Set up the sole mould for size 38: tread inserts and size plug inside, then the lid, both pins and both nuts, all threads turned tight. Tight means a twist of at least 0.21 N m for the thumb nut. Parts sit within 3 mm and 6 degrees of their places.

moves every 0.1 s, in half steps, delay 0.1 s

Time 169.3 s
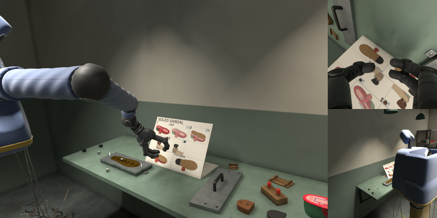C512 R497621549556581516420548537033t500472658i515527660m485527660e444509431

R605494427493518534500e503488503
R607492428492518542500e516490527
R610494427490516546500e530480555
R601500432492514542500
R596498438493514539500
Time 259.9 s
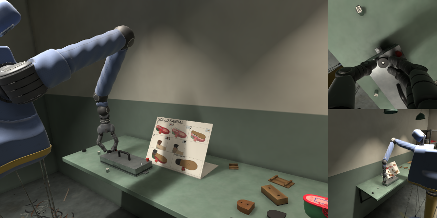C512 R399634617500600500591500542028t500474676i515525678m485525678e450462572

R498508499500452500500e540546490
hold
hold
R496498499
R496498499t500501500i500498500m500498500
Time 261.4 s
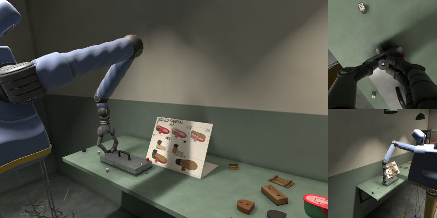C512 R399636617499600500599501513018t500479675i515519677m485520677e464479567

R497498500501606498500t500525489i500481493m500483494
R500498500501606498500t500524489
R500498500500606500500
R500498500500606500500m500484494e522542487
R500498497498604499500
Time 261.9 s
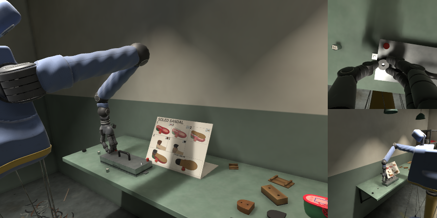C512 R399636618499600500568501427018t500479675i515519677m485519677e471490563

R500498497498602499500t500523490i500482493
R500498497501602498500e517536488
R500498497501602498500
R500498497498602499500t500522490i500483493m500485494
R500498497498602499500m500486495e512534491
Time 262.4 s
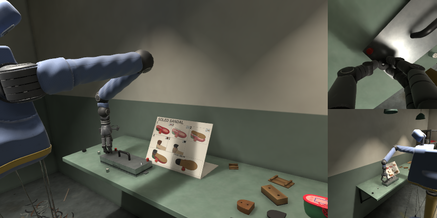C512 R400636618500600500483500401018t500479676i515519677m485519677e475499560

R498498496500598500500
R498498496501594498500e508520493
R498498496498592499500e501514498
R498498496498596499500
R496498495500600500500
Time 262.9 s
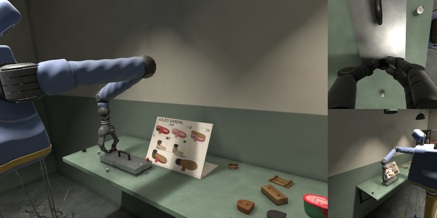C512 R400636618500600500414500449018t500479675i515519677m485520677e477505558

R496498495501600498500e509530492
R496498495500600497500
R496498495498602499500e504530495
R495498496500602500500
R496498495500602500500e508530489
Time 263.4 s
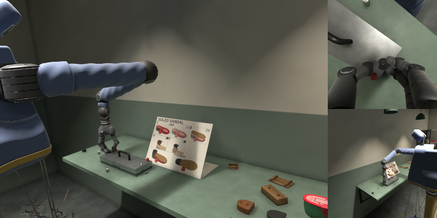C512 R400636617500600500407500537018t500479675i515519677m485520677e480512555

R495498496500602500500
R495498496498602499500
R494498498498602499500e501530496
R494498498500602497500
R494498498501600498500e500520497
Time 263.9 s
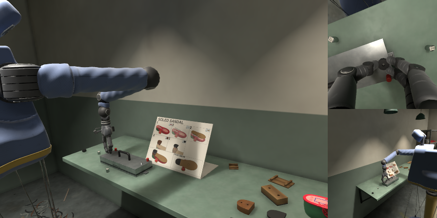C512 R400636617500600500473500596018t500479675i515519677m485520677e480520554

R496498499500588500500e499476504
R496498499500570500500e493460512
R497498500498542499500
R498498499
R498498499
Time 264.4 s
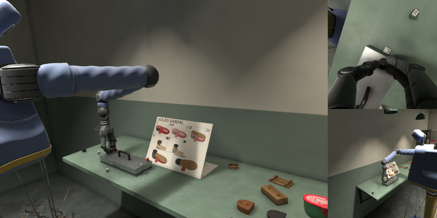C512 R399636617500600500532500595018t500479675i515519677m485520677e480516555

Ri500482493m500484494
Rt500517493i500486495m500488496
R498496499500498500500t500506498i500495499m500496499
R498494499500492500500t500499500i500501500m500501500
R498490499500470500500t500498500i500502500m500502500e498484503
R498486499500444500500m500502500e496474505
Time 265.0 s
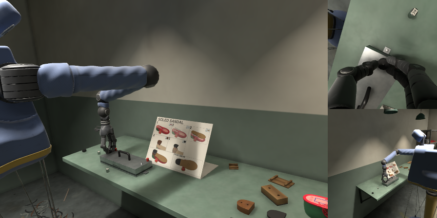C512 R400636617500600500529500596021t500477676i515521678m485521678e480514555

R497484500500420500500i500500499e498468506
R498490499500406500500e498470506
R498494499500400500500
R499492502500398500500
R500500500499398502500t500499500i500502500m500501500e492472507
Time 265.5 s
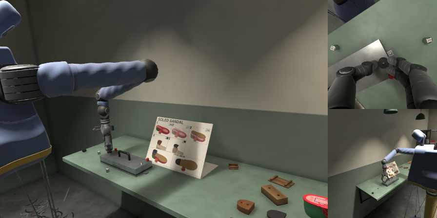C512 R400633617500600500454500589023t500477676i515522677m485523678e479506556

R499498502499398502500t500498501i500502501
R499496502500398500500t500497501i500502501m500502501
R497498500500398500500e487472510
R499498502500398500500i500501500m500501500
R498496503500400500500e487466510
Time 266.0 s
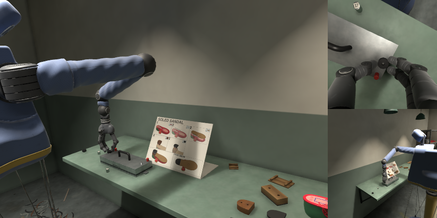C512 R400634617500600500402500517028t500474676i515524678m485525678e476498559

R497496500500400500500
R497496500500398500500e484466511
R494500501500398500500
R496498502500398500500e486464509
R497496500500398500500
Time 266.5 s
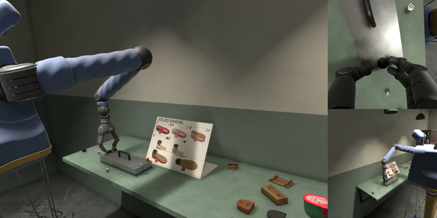C512 R400634618500600500426500433028t500474676i515525678m485524678e471489562

R497496500500396500500
R496498499500394500500e483466510
R494498501499394502500
R494496501499394502500e476462512
R496498499500394500500
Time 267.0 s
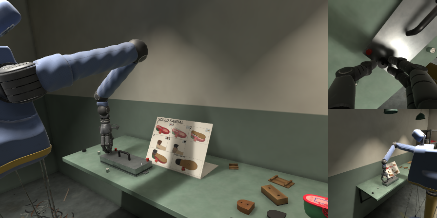C512 R400634618500600500511500401028t500474676i515525678m485524678e465479566

R496496499502394501500e474462511
R497498498500394500500
R497496498500394500500
R497498498500394500500e472466511
R497496498499394502500
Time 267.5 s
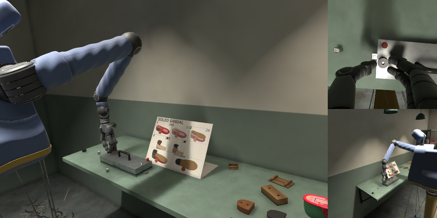C512 R399633618500600500587500451028t500474676i515525678m485525678e457469569

R497498498500396500500
R498500499500396500500e464468515
R497504498500396500500
R498506499500406500500e494502505
R497510498499422502500e537542490
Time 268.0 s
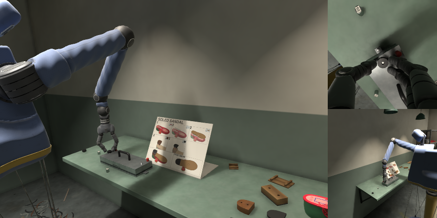C512 R399634617500600500591500542028t500474676i515525678m485525678e449462572

R500508497499452502500e542546487
Re518526496
hold
hold
hold
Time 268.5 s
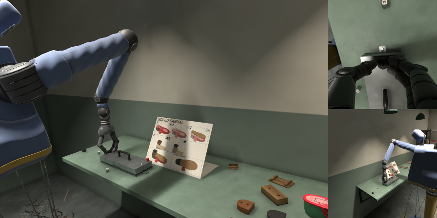C512 R399636617500600500575501566028t500474676i515525678m485525678e454467571

hold
R500500500t500505500i500495500m500496500
R500500500500502500500
R497498500500504500500t500505500i500495500m500496500
R497498500501508498500t500501500i500499500m500501500
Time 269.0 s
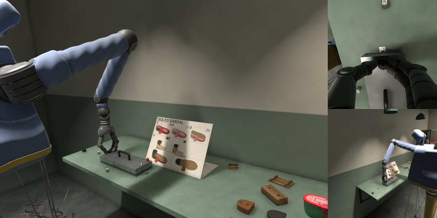C512 R399636617500600500576501565024t500476677i515522678m485522678e455468571

R497498500501526498500t500511496i500492497m500493498e516520495
R497498500500550500500t500521491i500485494m500485494e546552482
R497498500500576500500t500525488i500481492m500480492
R497498500500596500500t500523490i500483494m500482494
R497498500501604498500i500483494m500483494
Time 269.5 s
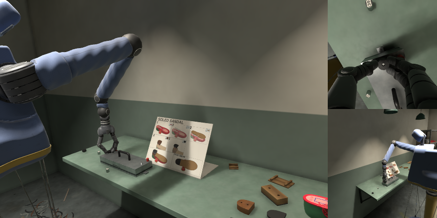C512 R399636617499600500596501528019t500479676i515520677m485520677e463477567

R499496502501606498500t500523490
R499496502500606500500
R500498500500606500500m500484494
R500498500498606499500
R500498500498606499500t500522491i500484494e517540490
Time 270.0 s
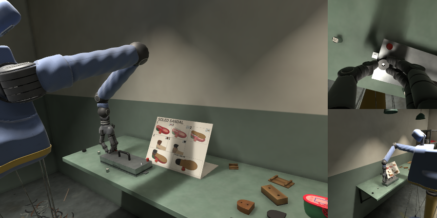C512 R399636618499600500579501438019t500479676i515520677m485520677e470489563

R500496497498604499500m500485495
R500496497501602498500t500521491i500485494
R500498497501602498500e517536488
R500498497500602500500t500521491i500486495m500486495
R500498497498602499500
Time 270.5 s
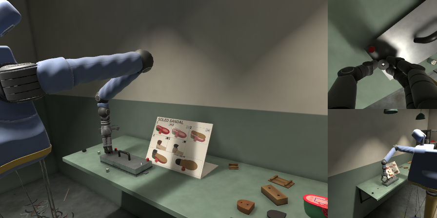C512 R400636618500600501497501400019t500478676i515519677m485520677e475498560

R500498497498600499500e513536490
R499498494498598499500
R499498494500594497500e505512496
R498498496500592497500t500520492e504506498
R496496495500594500500
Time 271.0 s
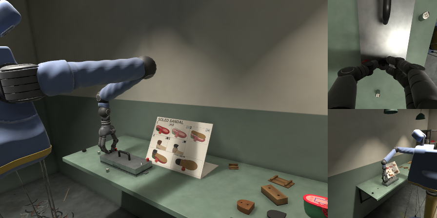C512 R400636618500600500421500438019t500479676i515520678m485520677e477503558

R496496495500600500500t500519492i500486495m500486495e513532490
R498498493498602499500
R496498495498602499500i500487495e505532494
R496498495500602500500
R496498495501602498500e506530492
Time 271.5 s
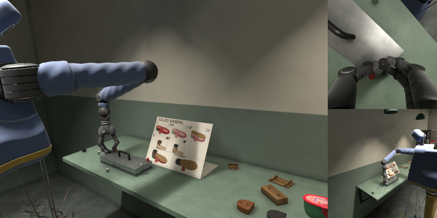C512 R400636618500600500403500523019t500479676i515520678m485520678e479511555

R495496496500602497500
R494496495498602499500
R494498498500600500500e502530494
R494496498500600500500
R494496498500602500500e502526494
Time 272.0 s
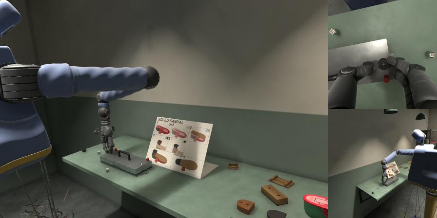C512 R400636617500600500458500591019t500479676i515520678m485521678e481519554

R494498498500598500500e502510497
R496496499498586499500e496468509
R496496499498566499500e493458512
R496496499498536499500
R497496500500512500500
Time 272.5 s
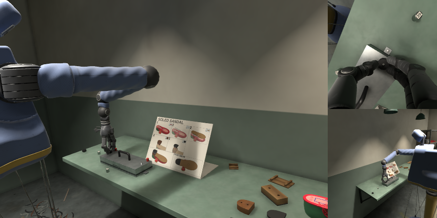C512 R399636617500600500531500595019t500479676i515520678m485521678e480515555

hold
hold
R498494499500498500500t500512496i500490497m500490497
R498492499500492500500t500503499i500498499m500498499
R498488499500470500500t500499500i500501500m500501500
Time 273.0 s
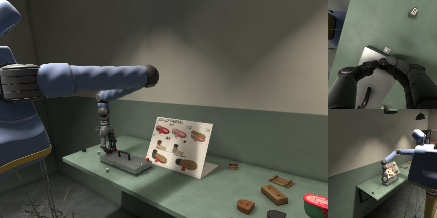C512 R400636617500600500532500595020t500479676i515521678m485521678e480515555

R498484499500444500500t500498500i500502500m500502500
R498484499500420500500t500498500i500502500m500502500
R498488499500406500500
R499494502500400500500
R499496502500398500500t500499500m500501500e490462510
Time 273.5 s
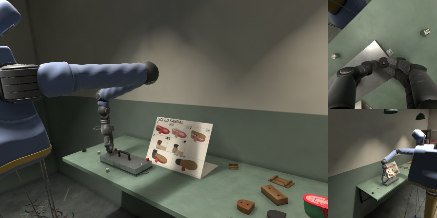C512 R400634617500600500471500596026t500476677i515524678m485524678e480509555

R499498502500398500500t500499500i500501500
R499496502500398500500t500498500m500501500e490460510
R499496502500398500500
R497498500500398500500
R497500500500398500500e487472510
